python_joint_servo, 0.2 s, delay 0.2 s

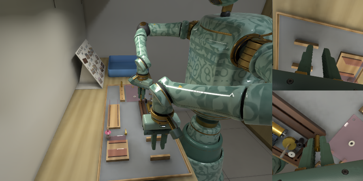R joints 96 27 -118 112 100 -76 59, 390 -101 66, 0 1 -100, 77 -64 0, 11. L joints 106 68 -116 119 110 -88 -14, 397 327 135, -1 1 -100, 100 -1 -1, 20. Torso joints 339. Base. Camera 528 703 570, -11 -86 -49, -99 11 3
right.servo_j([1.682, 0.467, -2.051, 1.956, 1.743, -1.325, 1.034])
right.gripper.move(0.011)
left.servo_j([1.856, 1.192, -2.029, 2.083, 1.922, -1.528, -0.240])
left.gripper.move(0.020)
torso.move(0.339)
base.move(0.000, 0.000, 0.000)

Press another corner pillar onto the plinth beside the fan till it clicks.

right.servo_j([1.657, 0.462, -2.057, 1.938, 1.716, -1.312, 1.028])
right.gripper.move(0.000)
left.servo_j([1.856, 1.190, -2.029, 2.080, 1.924, -1.528, -0.241])
